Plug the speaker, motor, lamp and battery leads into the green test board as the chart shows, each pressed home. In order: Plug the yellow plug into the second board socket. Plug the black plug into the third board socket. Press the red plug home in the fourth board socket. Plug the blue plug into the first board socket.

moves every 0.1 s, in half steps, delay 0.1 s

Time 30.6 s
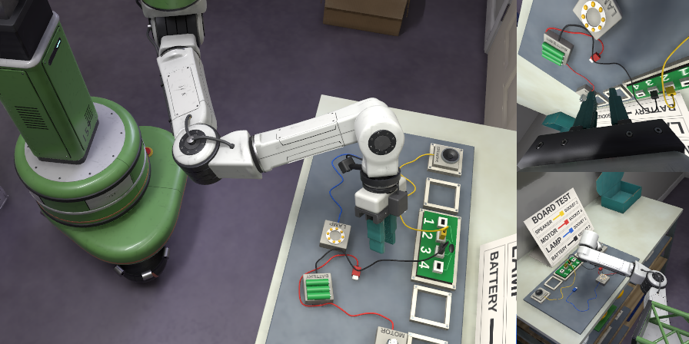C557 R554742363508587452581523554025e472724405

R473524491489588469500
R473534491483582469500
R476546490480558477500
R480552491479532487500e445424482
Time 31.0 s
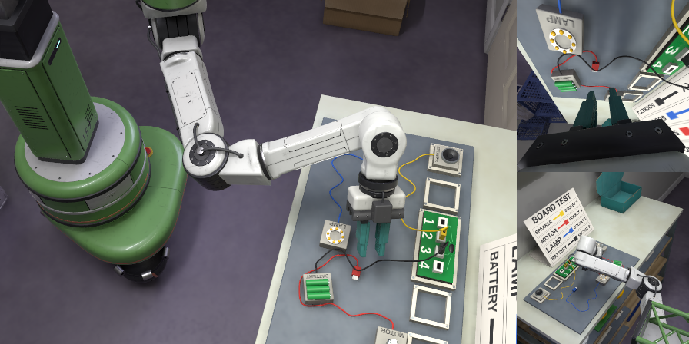C557 R549748361495582444600504497028e474735406

R485542493485514495500
R479528493492508499500
R496520501
R498502499
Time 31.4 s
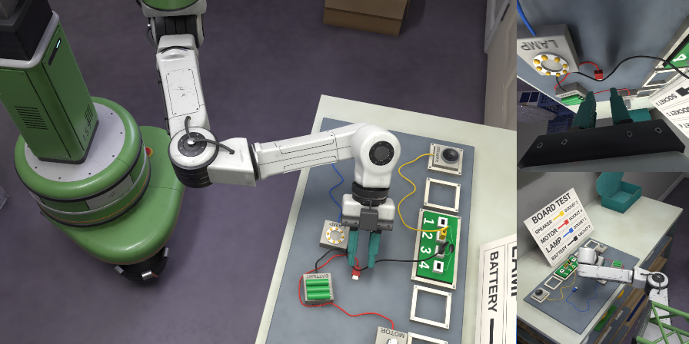C557 R547755360491577437599500486028e467724404

hold
hold
hold
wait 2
R501502504499502502496
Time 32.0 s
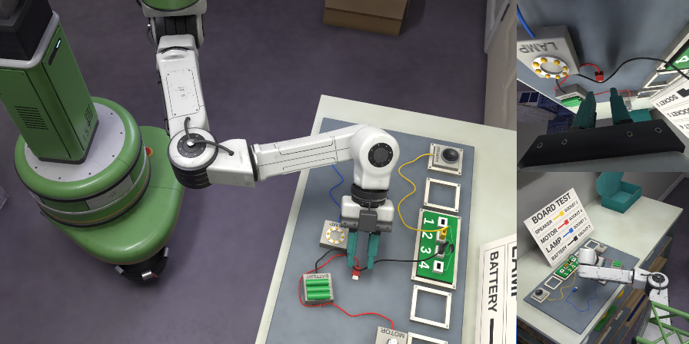C557 R546756360492577437599500487028e467724404

R501506509499506502500e502448501
R503512516500514500500e509448499
R503512518499518497500e522470505
R505526518500514500500e520492504
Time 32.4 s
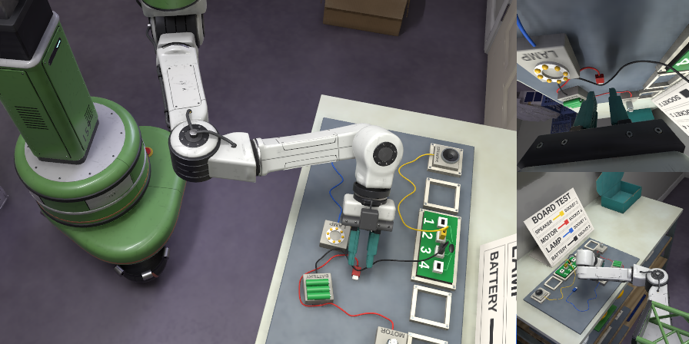C557 R547757362487577437598500480024e469718404

R501524509500510500500e516496503
R498524499e504500501
R497522491
R495516484
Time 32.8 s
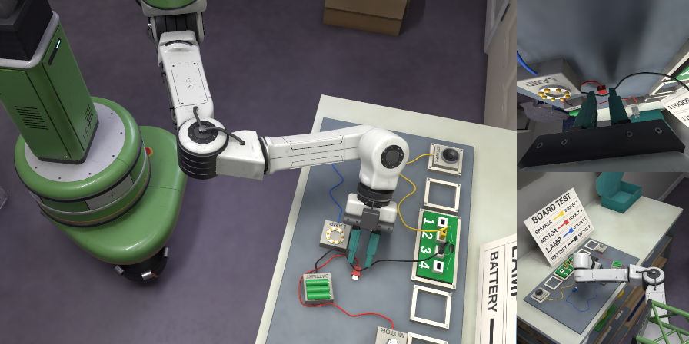C557 R547763364483576438597500474024e471718405

R495506482
R495506484
R497502489
R497500495
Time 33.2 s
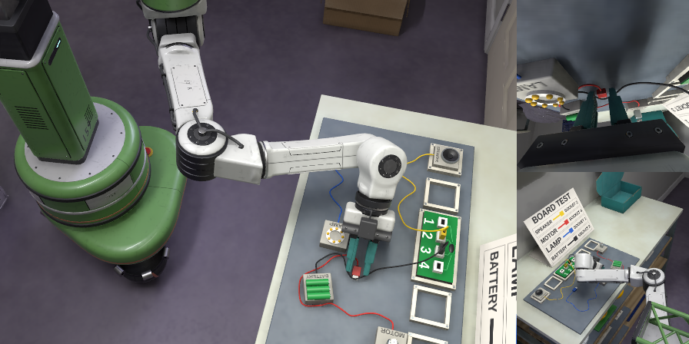C557 R546764360483577438597500474024e470718404

hold
R500500500500500500476
hold
hold
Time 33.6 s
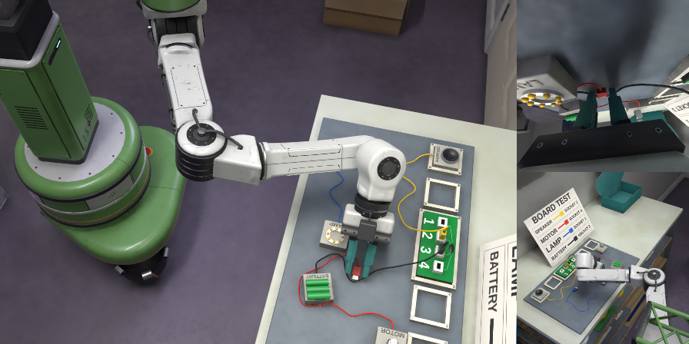C557 R546764360483577438597500474024e470719404

hold
hold
hold
hold
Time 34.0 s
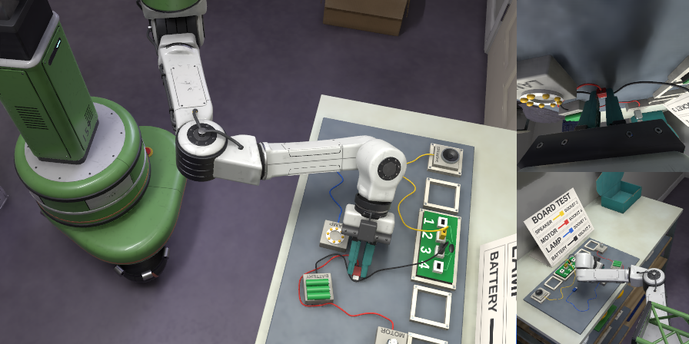C557 R546764360483577438597500474015e470719404

hold
R501496504
R501490509
R503474511501496503500
R500458513504488508500
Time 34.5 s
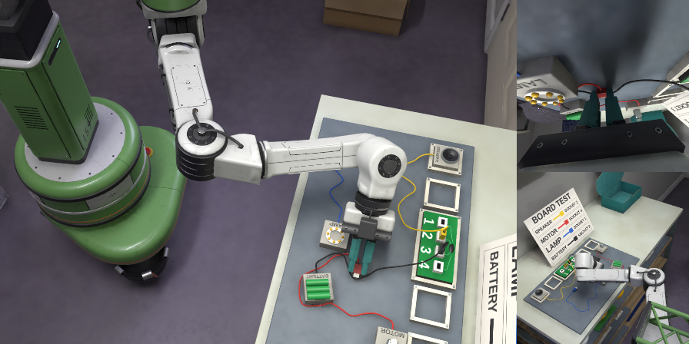C557 R547762361484577438597501475015e470717404

R482444515508470515500e465456497
R462438515514450523500e434442496
R444434511516434528500e413442497
R439436506517426533500e402442504
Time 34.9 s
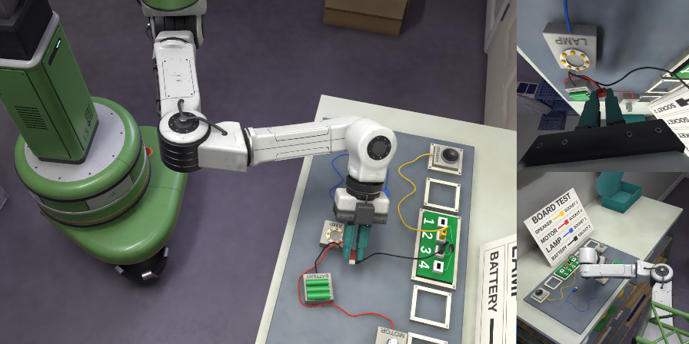C557 R540750364492580440598516508015e458707404

R444430492514422534500
R454424479510418533500
R464418468507418532500
R474414462503416530500e452456518
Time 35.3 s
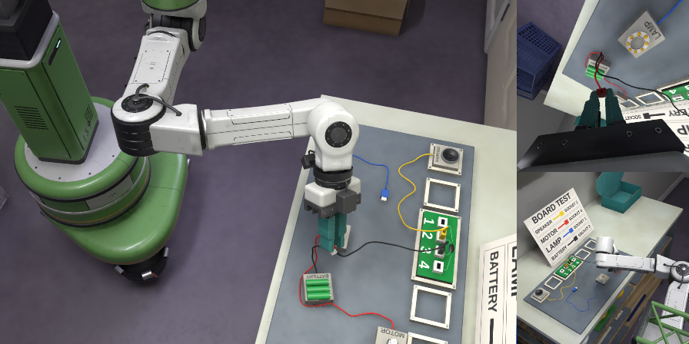C557 R530734360506584446571534561015e442697406

R488414460497416528500e469458517
R498414461494414525500e486468512
R514416469492414525500e506474508
R533418477488414524500e523478505
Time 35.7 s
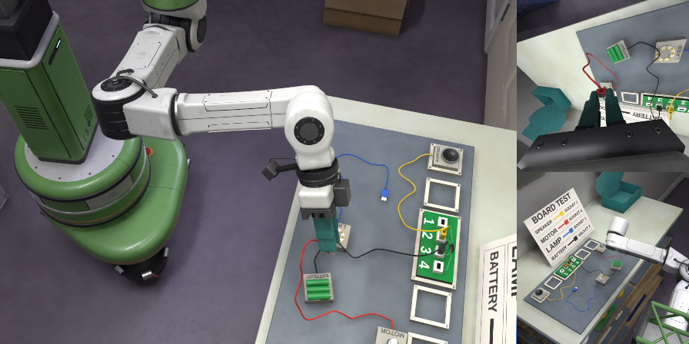C557 R529717353521586453516544588015e439690409

R555424486483414522500e544482501
R568432492479414520500e554484501
R577452495475414519500e559494498
R581472497471414518500e560506496
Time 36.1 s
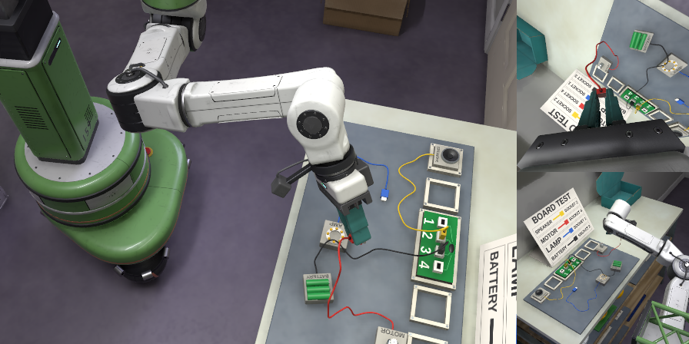C557 R543703351536584460456554572015e450686409

R583500497467416517500e552522494
R582520499464416514500e545532489
R582542499463418511500e538542487
R580554498459422510500e531552487
